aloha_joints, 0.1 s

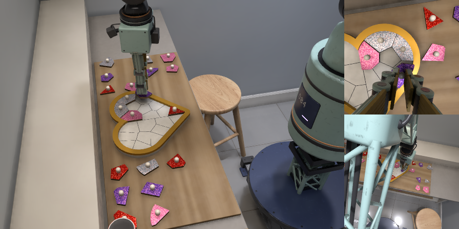R joints 9 36 118 0 26 7, 685 -106 83, 0 0 -100, -29 -96 0, 12. Torso joints 78. Base. Camera 772 752 783, -15 -70 -70, -98 22 -1
[0.162, 0.628, 2.063, 0.008, 0.449, 0.121, 0.07, 0.078, 0.000, 0.000, 0.000]

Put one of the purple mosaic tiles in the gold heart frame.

[0.162, 0.625, 2.063, 0.009, 0.452, 0.047, 0.00, 0.078, 0.000, 0.000, 0.000]
